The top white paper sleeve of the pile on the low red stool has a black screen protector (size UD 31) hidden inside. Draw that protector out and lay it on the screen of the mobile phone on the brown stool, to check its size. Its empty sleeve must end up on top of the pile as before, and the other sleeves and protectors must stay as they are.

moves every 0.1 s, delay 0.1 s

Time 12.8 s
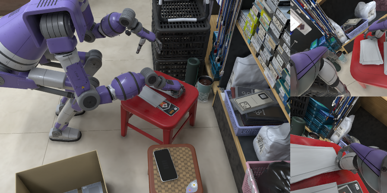C546 R537735481517599504596483524000t533578594i529609621m506540564r490538559e439693439 L505705537500600500400500496096t515512623i521394624m504394625r487393622e423693567

R492496497
hold
hold
hold
R498503501500501500500
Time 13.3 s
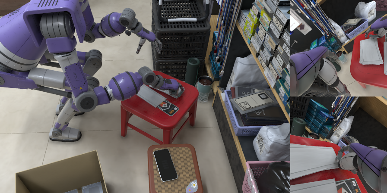C546 R534733480517599504596483524000t533578594i529610621m506540564r490538559e437693437 L505705537500600500400500496096t515512623i521394624m504394625r487393622e423693567

R496506502
R497507502
R499507501
R501505500
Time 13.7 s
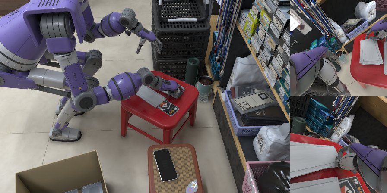C546 R533736481517599504596483523000t533578594i529610621m506540564r490538559e436693438 L505705537500600500400500496096t515512623i521394624m504394625r487393622e423693567

R502502499
R503500498
R503500498
R503499498
